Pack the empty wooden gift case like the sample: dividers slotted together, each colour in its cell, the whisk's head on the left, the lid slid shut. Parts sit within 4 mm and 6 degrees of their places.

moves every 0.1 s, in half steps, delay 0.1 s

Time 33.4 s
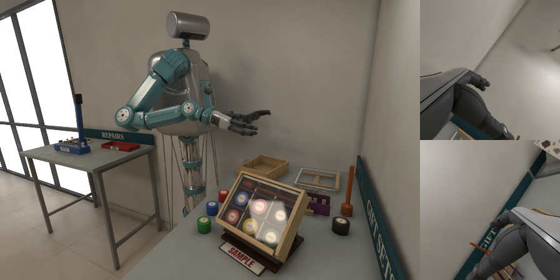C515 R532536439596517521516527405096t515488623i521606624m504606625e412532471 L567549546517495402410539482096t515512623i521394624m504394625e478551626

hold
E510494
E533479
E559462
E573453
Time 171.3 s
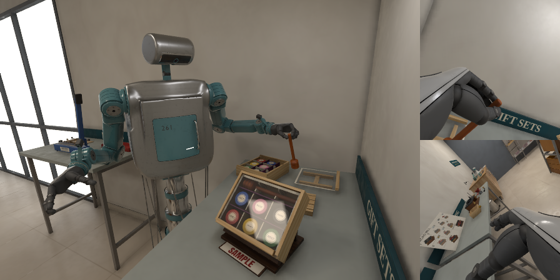C515 R395573387574517435433527430096t515488623i521606624m504606625e372577506 L586563486494528404405528514009t515467624i521444625m504443625e509563579

L454494588510494487500
L463504571507494490500e420490486
L479514545503496494500e452490493
L490516521e479494498
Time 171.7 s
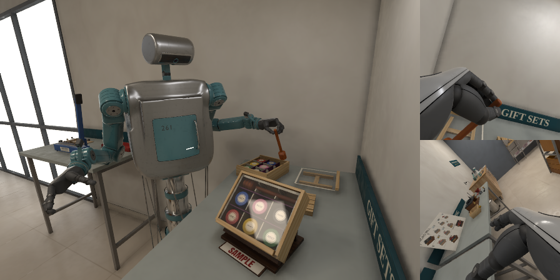C515 R395573387574517435433527430096t515488623i521606624m504606625e372577506 L576561505502535406407534511009t515467624i521444625m504443625e487561578

L497512506
hold
L500500500501500499500
hold
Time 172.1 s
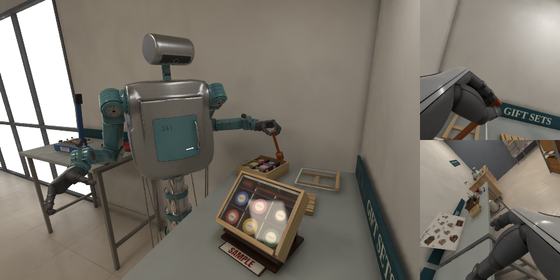C515 R395573387574517435433527430096t515488623i521606624m504606625e372577506 L575564507503535406407535510009t515467624i521444625m504443625e484561577

hold
L504514499503500497500e506498503
L507528499504500496500e508496506
L506544500e507498504
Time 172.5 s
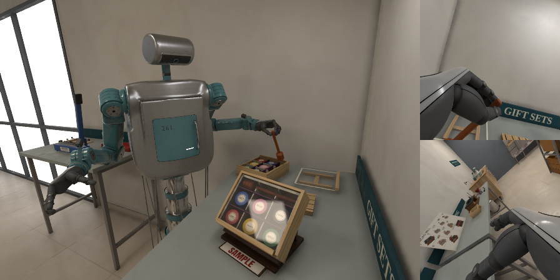C515 R395572387574517435433527430096t515488623i521606624m504606625e372577506 L575565507504536407407536510009t515467624i521444625m504443625e484560578

L501554501501500499500e504504499
L497558500504500499500e500510492
L496558496506502497500e502508493
L489550488511502492500e501502499
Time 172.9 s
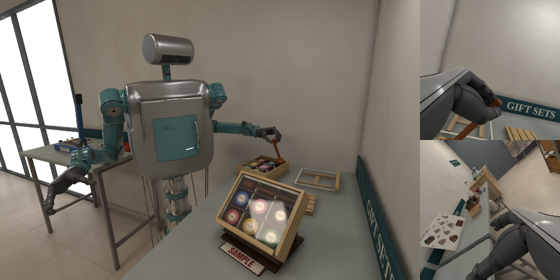C515 R395573387574517435433527430096t515488623i521606624m504606625e372577506 L576575507504538408408538512009t515467624i521444625m504443625e485561577

L479542481519504485500e494498500
L474534475524506479500e494492506
L472528474527508477500e498486510
L474530475529506478500e498486510
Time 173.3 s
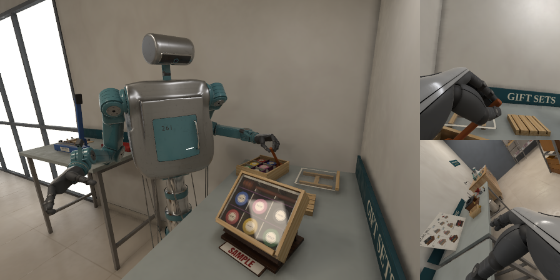C515 R395573387574517435433527430096t515488623i521606624m504606625e372577506 L572585504506548413413545519009t515467624i521444625m504443625e484561577

L475534477529506478500
L476538478529506478500
L479538478530506479500
L481540480530504479500
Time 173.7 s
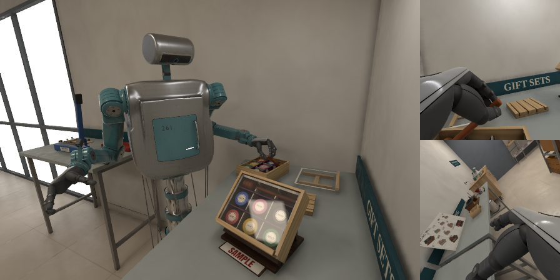C515 R395573387574517435433527430096t515488623i521606624m504606625e372577506 L567593499512564424422553533009t515467624i521444625m504443625e483560578

L482542484527504479500
L486538488523502481500t501482494i500513495m501505498
L490534490520502483500e500504497
L492532491517500483500e503502500
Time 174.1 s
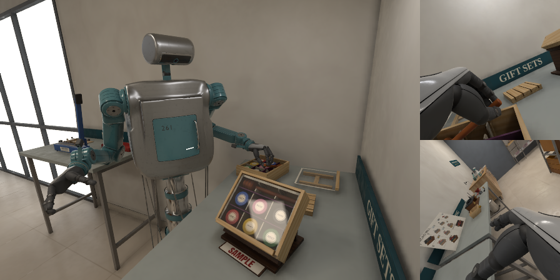C515 R395573387574517435433527430096t515488623i521606624m504606625e372577506 L564602496520576438431556546009t515467624i521444625m504443625e483560577

L493530493516500485500e501502499
L496522498512500489500e500502497
L499512501507500493500e501502499
Le501500501
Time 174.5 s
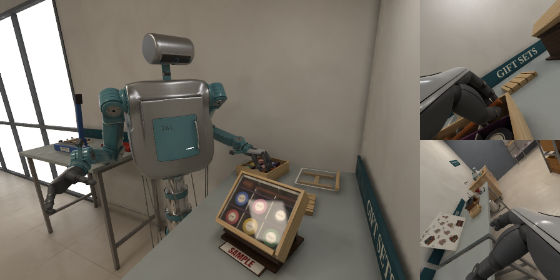C515 R395572387574517435433527430096t515488623i521606624m504606625e372577506 L563608495529580447437558552009t515467624i522444625m505443625e483561577

hold
hold
hold
Lt500486496i498509497m500504499
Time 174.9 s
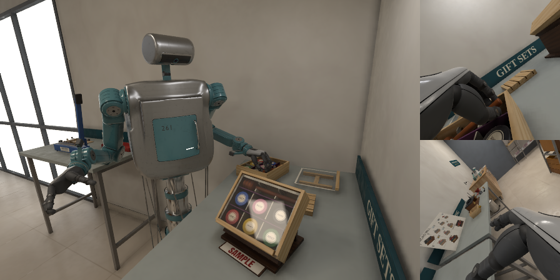C515 R395573387574517435433527430096t515488623i521606624m504606625e372577506 L563608495530580448438558553009t516467624i522444625m505443625e483561577

Lt500495499i499503499m500501500
Lt500501500i500499500m500499500
Lt500501500
Lt500502500i501498500m500498500
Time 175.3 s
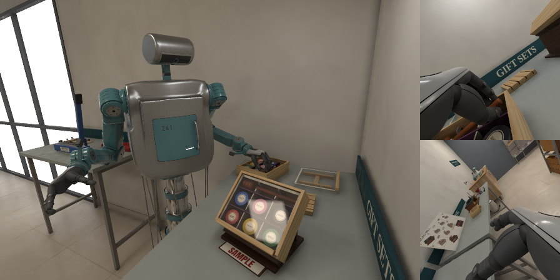C515 R395573387574517435433527430096t515488623i521606624m504606625e372577506 L563608495530580448438558553012t516469624i522442626m505442626e483561577

Lt500502500m500498500
hold
hold
Lt499502500
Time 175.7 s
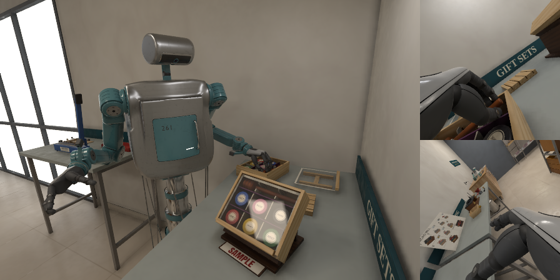C515 R395573387574517435433527430096t515488623i521606624m504606625e372577506 L563608495530580448438558553014t516469624i522441626m505440625e483561577

hold
Lt499503500e482512481
hold
L500498500
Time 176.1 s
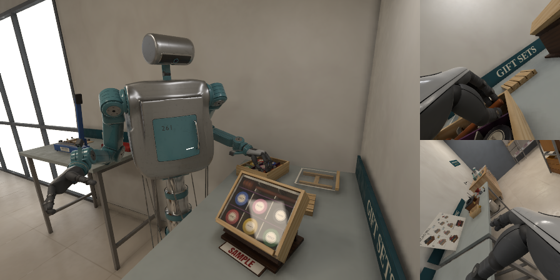C515 R395573387574517435433527430096t515488623i521606624m504606625e372577506 L563608495530580448438558553014t516469624i522441626m505440626e482561576

L500490503
L496476507t500503500e494486508
L496464510t500501500i500498500m500499500e498476518
L506456506501500501500t500497500i499497500m500498500e512476524
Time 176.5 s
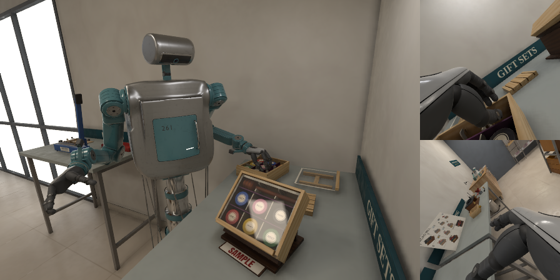C515 R395572387574517435433527430096t515488623i521606624m504606625e372577506 L562605496530580448438558553017t515472624i522441626m505440626e481560576

L517454500504500504500e511494509
L535456494508500509500m499499500e506534475
L563458484515496513500e538568456
L588462476522494517500e590582452
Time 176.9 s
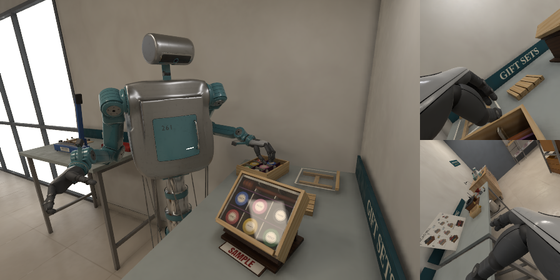C515 R395573387574517435433527430096t515488623i521606624m504606625e372577506 L567596496526584452435552556016t515469624i521438626m504438626e482560577

L604470475524492519500e637568460
L608478474525490520500e659544464
L607486473525490520500e666522460
L607494470525492520500e662500453
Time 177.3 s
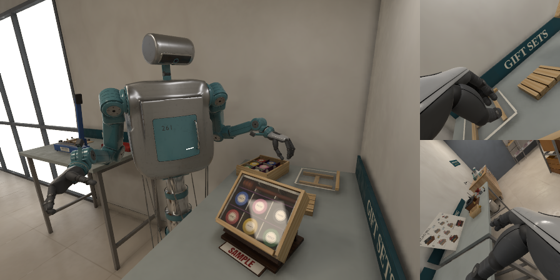C515 R395572387574517435433527430096t515488623i521606624m504606625e372577506 L589590491516594468426532559016t515469624i521438626m504438626e508574568

L608502468526494522500
L608506468525494520500
L607510470525494520500
L604516470525494520500
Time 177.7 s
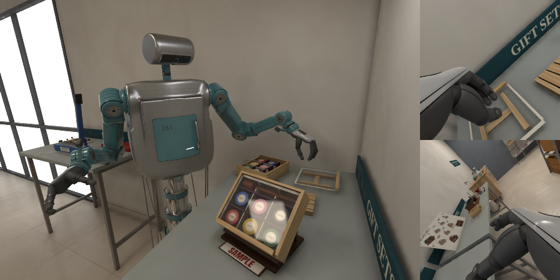C515 R395572387574517435433527430096t515488623i521606624m504606625e372577506 L611591485501599486420509559016t515469624i521438626m504438626e541571558

L603524468524494519500
L597532471522494517500
L588538476521494516500
L578542478518496513500
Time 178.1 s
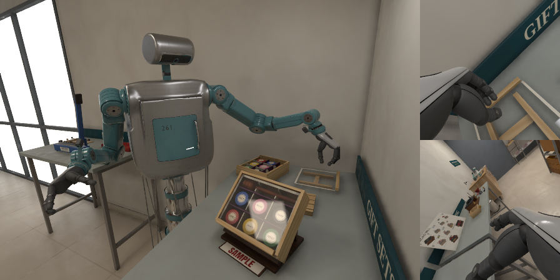C515 R395573387574517435433527430096t515488623i521606624m504606625e372577506 L632596480486599504418487555016t515469624i521438626m504438626e564558542

L564546480514498509500
L547548483511498506500
L524542488507500504500
L506530492
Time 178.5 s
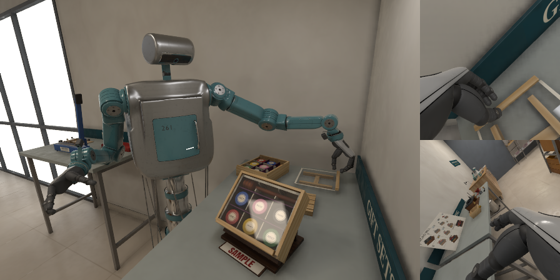C515 R395573387574517435433527430096t515488623i521606624m504606625e372577506 L644605478478597513417475550016t515469624i521438626m504438626e573550522

hold
L497508497
hold
hold
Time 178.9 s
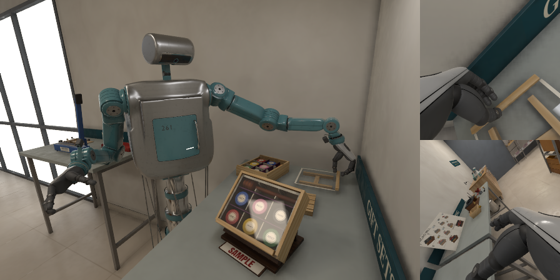C515 R395572387574517435433527430096t515488623i521606624m504606625e372577506 L645607477478597513418474551016t515469624i521438626m504438626e573549518

hold
L499506499t500505501i500494500m500494500
L499514499t500507501i500493500m500493500
L500524500t500506500
L500530500
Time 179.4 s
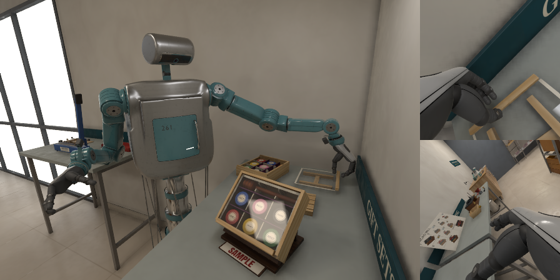C515 R395573387574517435433527430096t515488623i521606624m504606625e372577506 L644609477478597513418475551024t515472625i521434626m504434625e573550518

L500532500
L499528499
L501518499
L500510500
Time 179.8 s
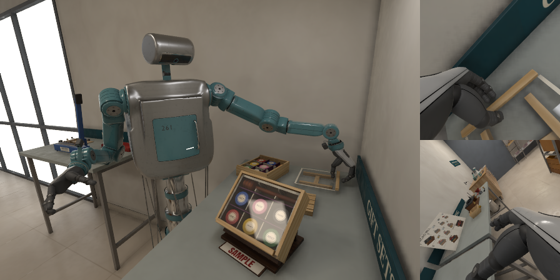C515 R395573387574517435433527430096t515488623i521606624m504606625e372577506 L644615477478597513418474551029t515475624i521431626m504431626e572551515

L500506500
hold
L500500500
hold
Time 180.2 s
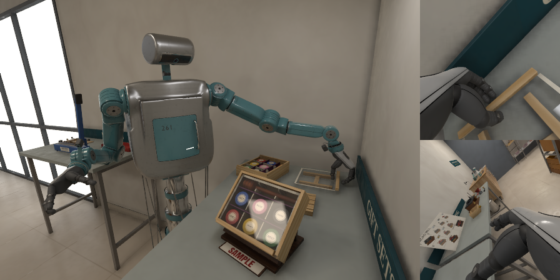C515 R395573387574517435433527430096t515488623i521606624m504606625e372577506 L644617477478597513418475551030t515475624i521431626m504431626e572550514

hold
Lt500495500i500507500m500506500
hold
Lt500495500i500507500m500506500
Lt500496500i500507499m500506499
Lt500496500i500507500m500506500
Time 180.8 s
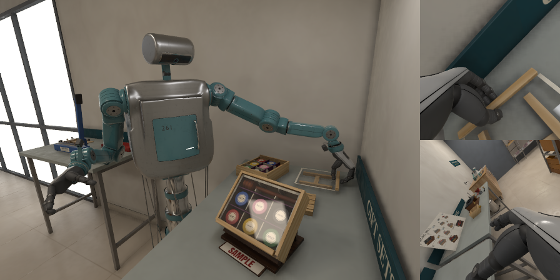C515 R395573387574517435433527430096t515488623i521606624m504606625e372577506 L644617477478597513418475551019t515471624i521437626m504437626e572551514

Lt500496500i500506500m500505500
Lt500501500i499500500m500505500
Lt500497499i499504498m500501499
Lt501491497i499507497m500502498
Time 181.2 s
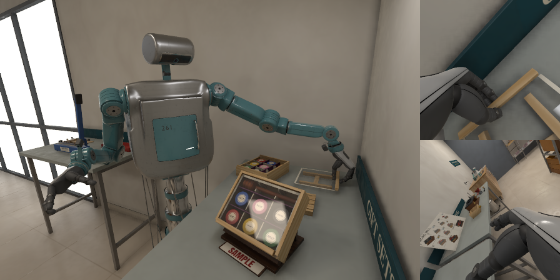C515 R395573387574517435433527430096t515488623i521606624m504606625e372577506 L644617477478597513418475551013t515470625i521442626m504442626e572550514

Lt501485496i500510497m501503498
L500496500t501484495i500510497
L500490500501500501500
L501480499503500503500m500504498
L501468499503500506500
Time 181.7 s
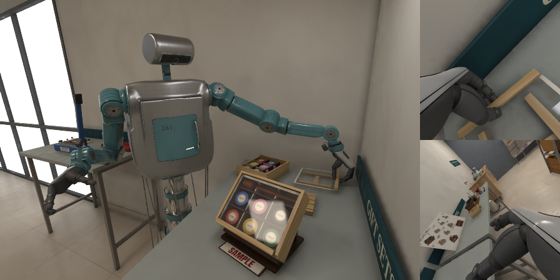C515 R395573387574517435433527430096t515488623i521606624m504606625e372577506 L644616477478597514418474551011t515468624i522443626m505442625e572550515

L501458499504500507500
L501450501504500507500
L500446500504500504500
L500446500503500503500
